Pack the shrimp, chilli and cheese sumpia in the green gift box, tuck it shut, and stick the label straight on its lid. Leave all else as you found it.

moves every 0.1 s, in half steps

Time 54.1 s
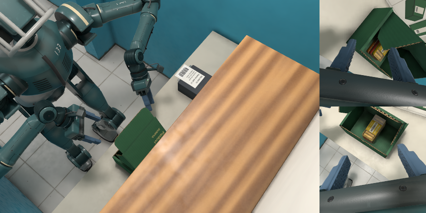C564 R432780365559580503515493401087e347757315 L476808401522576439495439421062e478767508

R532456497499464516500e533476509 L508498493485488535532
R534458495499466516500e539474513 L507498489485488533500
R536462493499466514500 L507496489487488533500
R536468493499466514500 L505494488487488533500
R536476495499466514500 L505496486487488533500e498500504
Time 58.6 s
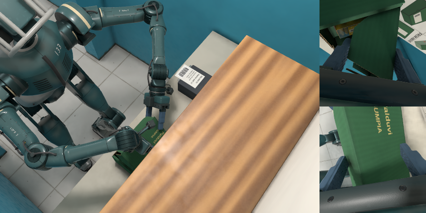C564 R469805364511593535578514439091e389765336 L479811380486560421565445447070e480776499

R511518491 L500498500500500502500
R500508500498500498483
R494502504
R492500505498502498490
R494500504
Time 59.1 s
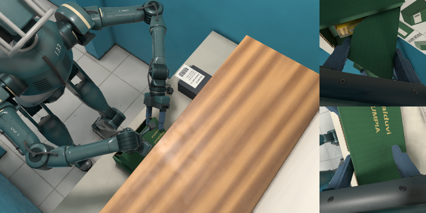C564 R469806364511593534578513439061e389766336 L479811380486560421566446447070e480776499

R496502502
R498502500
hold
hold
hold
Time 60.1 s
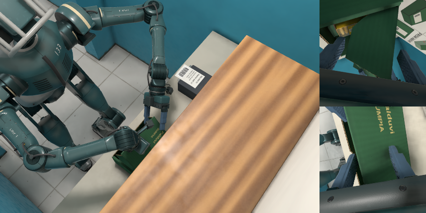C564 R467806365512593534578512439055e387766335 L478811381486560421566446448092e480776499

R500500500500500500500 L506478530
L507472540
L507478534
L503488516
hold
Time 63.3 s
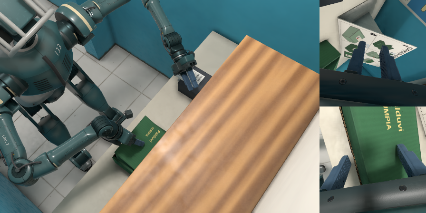C564 R459817372539591514577476441082e373771325 L521805420538538416555417487026e465769530

L511500513
L502500500500500500500e496512500
Le496520500
hold
L500500500e496516500
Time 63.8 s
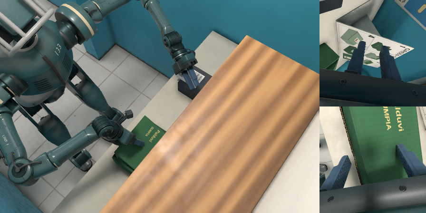C564 R459817372538591514577477441082e373771325 L522805420539538416554417487026e464771531

Le496520500
hold
Le496514502
Le496526498
Le494528500
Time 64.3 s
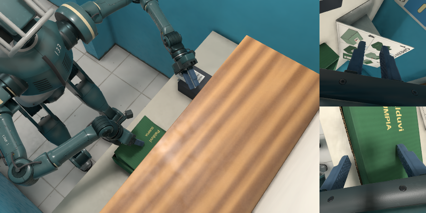C564 R459817372538591514577477441082e373771325 L522805420538538416554417487026e463776531

Le494528498
Le494532496
Le490540497
L500502500e489546493
R498504500500500502509 L502502502e485552493
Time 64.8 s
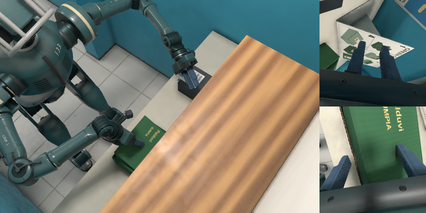C564 R459817372538591514577477441081e373771325 L522805420538538416554417487026e461786530

R496506504504500506500 L514504529497496490500e475536510
R492508507507500509500 L529508564494490476500e463504535
R492510507505500508500 L526510580492494471500e451502542
R492516507 L514512579494500472500e434552525
R494520504 L505518584494504474500
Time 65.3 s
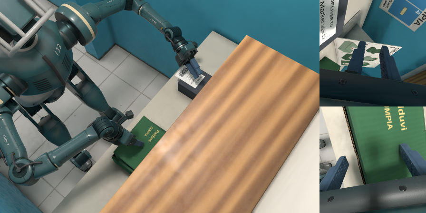C564 R457819373535592517578481440091e374772325 L527807437547524415536407494026e450793536

R496522502 L489526589496508472500
R496524502 L471532591496514474500
R498522502 L454534584496520476500
R498520500 L444536579498522480500
R500518500 L437536569499524488500
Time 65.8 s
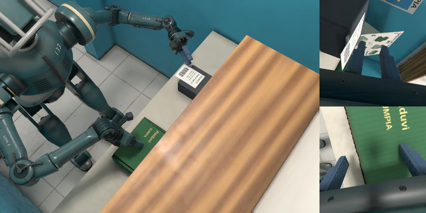C564 R456824373534592517578482440090e373774325 L517815460539512409515401493026e427816533

R500516500 L436532559499526492500
R500512500 L446528548500522494500
R502508500 L462520531500516496500
L479510514
hold
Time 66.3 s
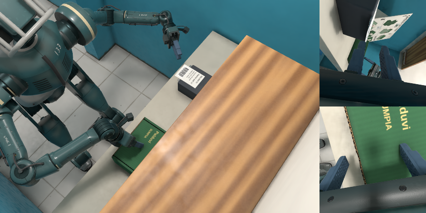C564 R456825373534592517578482440090e373775325 L507820470527511404510401492026e419818534

hold
hold
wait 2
L502502498
hold
hold
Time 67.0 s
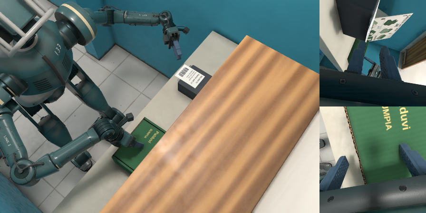C564 R456825373534592517578482440090e373775325 L508820469526511404511401492026e419818534

hold
R502482498 L509512481
R502460496502500502460 L515522463
R507444487504500502460 L515522459
R512446477506500504460 L511514463
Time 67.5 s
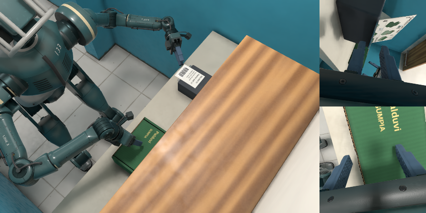C564 R457817372533592519578484440072e373772325 L510823463526511404511401492026e422819531

R521448458510500505460 L511508463
R527452442515498507460 L511506467502500500474
R533454431517498507460 L506504479
R533458431517498507460
R528466446513498507460
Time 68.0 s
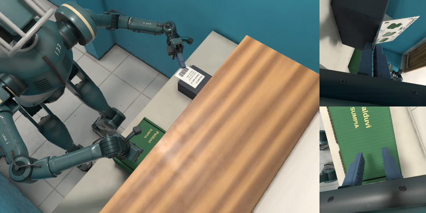C564 R465805356527591531580497440027e376768326 L512824457526511404510401491002e425820529

R521474458508498505500
R512486477
L500508500
R500500500500500500500
hold
L498506502
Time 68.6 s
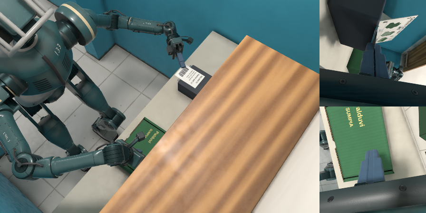C564 R467802352525591534580500441000e379766328 L512823457526510404510401492000e425821529

L491496507
L481484514e483496513
R500500500 L472466522e475490520
L470456524e474486522
L470452520
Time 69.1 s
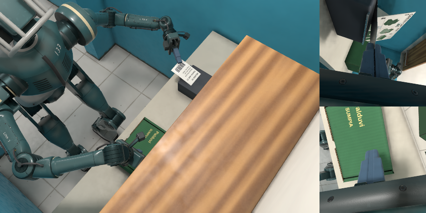C564 R467803352525591534580500440000e379766328 L507817461526511404510401491000e420819533

L467448515
L459452491
L455464461
R500500500 L455482435
L458494421
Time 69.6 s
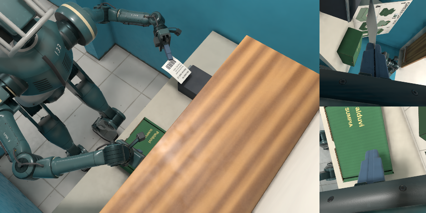C564 R467803352525591534580500440000e379766328 L496807455526512404511401491000e414816537

L459500413500498500500
L459502411
L459504411
L459504411
L461504411e542494497
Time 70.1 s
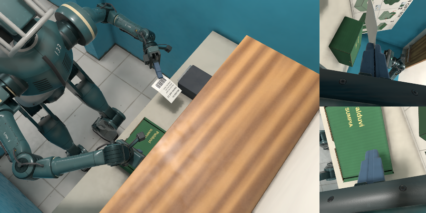C564 R467803352525591534580500440000e379766328 L485808432527511404511401491000e418815537

L461504413e547500488
L459504411e537526465
L459504411
L461504411
L459504411
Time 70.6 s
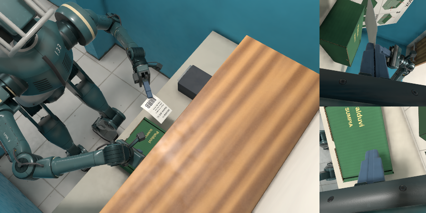C564 R467803352525591534580500440000e379766328 L474809409527511404511401492000e423825524

L459502409
L459504411e471556392
L459504411e470542396
L457504411e466534398
L459504413e464524403
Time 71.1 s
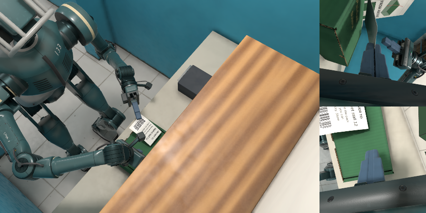C564 R467803352525591534580500440000e379766328 L463809386527511404511401492000e415839496

L462504421e465514414
L469502434e471506432
L478502454500498500500e478504454
L488502477
hold
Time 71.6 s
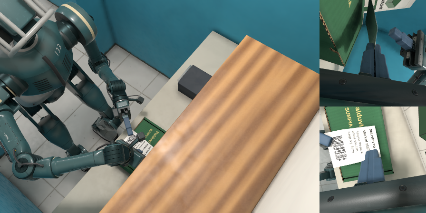C564 R467803352525591534580500440000e379766328 L456810371529511405511401492000e408841480

hold
L500500500
R500502500 L500502500
R504512504 L502512500
R506524506 L502522502500502500500
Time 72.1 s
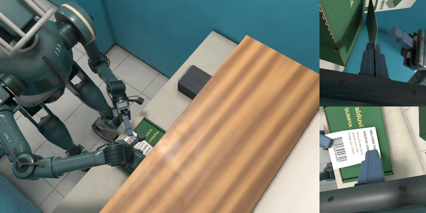C564 R467804352525591534580500440000e379766328 L456811371528511405511401492000e408841480

R509530509 L502526502
R507530509 L500524500e488500505
R507528509 L498522500e480500500
R509528507 L500522500e482500501
R509528509 L502524500e491498507
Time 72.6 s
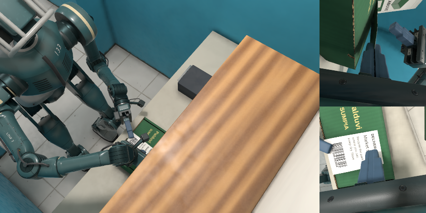C564 R469812354525591534580500440000e381770330 L456817371528511405511401492000e405841483

R509528509 L500522500e497498508
R507528509 L500514500e498500506
R507530508 Le500500502
R504528504
R502526500
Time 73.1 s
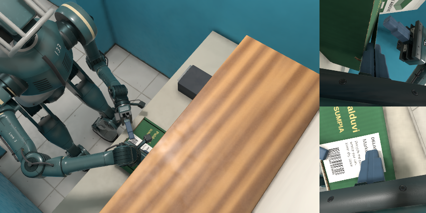C564 R471819356525591534580500440000e382773331 L456820371528511405511401492000e405841484

R500522500
R500520500
R500516500
R500512500
R500508500
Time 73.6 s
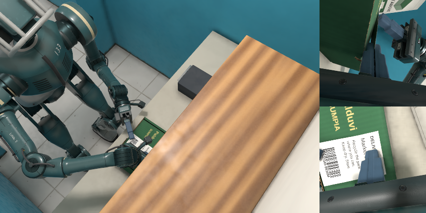C564 R471823356525590534580500440000e382776331 L456820371528511405511401492000e405841484

hold
hold
L500500500500500500510
hold
hold
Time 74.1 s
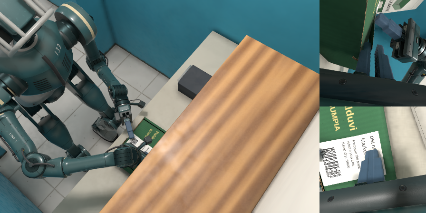C564 R471823356526590534580500440000e382776331 L456819371528510405510401492009e405841483

L498508500502500502500
L497506510
L490504527
L491500541
L498494546
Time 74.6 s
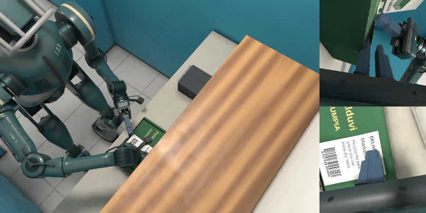C564 R471823356526590534580500441000e382776331 L455818377528511405511401492010e403841488

R500502500 L512476545e515496539
R498492500 L532460546e537496533
R491484507 L550454546500500500540e556494528
R479484516 L562456543500500500540e566490527
R470492522 L573466540500500500540e572486528
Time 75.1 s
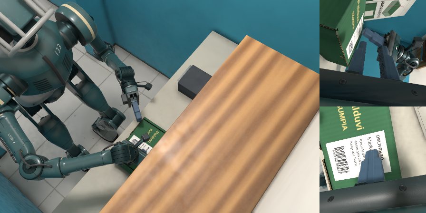C564 R468820359525591534580500440000e380775330 L466809389528511405511401491028e414839496

R468500525 L581474536498500500537e574480528
R474510520 L585482533e575476530
R485520509 L585484529e568472529
R494522502 L587486529e566470525
R500516500 L587486529e560468521
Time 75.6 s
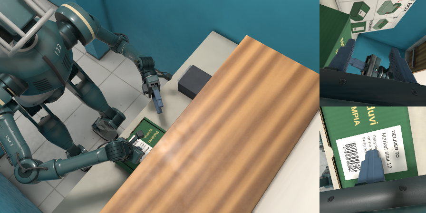C564 R463823362526590534580500440000e376777327 L488804396527511404511401492060e433832503

L578486528e552472518
L566488523
R500502500 L545494516
R498490502 L521498506
R491482509 L506500502
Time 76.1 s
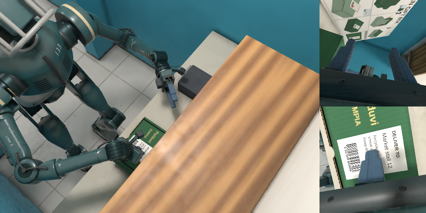C564 R463822362525591534580500440000e376776327 L500802400527511404511401492060e442827506

R479482516
R470492522
R466500525
R472512520
R485522511
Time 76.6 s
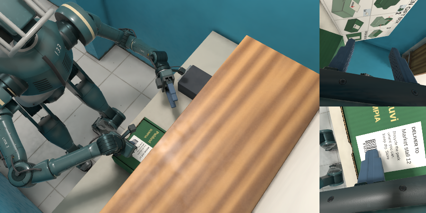C564 R456822368525591534580500440000e371776324 L500802401527511404511401492060e442827506

R496524502
R500514500
R500510500
hold
hold
R498486500
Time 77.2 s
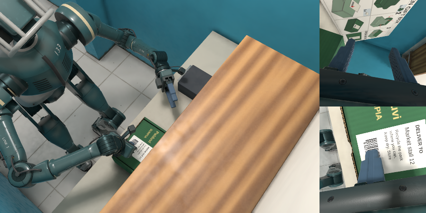C564 R456823368526590534580500440000e371778324 L500802401527511404511401492060e442827506

R494462498500500502540
R479440494500500500540
R461432489500500500540
R444428482500500500540e456460473
R434426481500500500540
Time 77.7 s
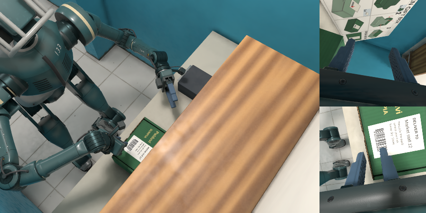C564 R446807365525591534580500440030e365771320 L500802400527511404511401492060e442827506

R430426479500500500534
R432430481
R443442484
R459458489
R477476494
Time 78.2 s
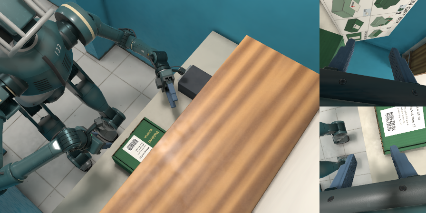C564 R433793361526591534580499440060e351764315 L500802400527511404511401492060e442827506

hold
hold
hold
hold
hold
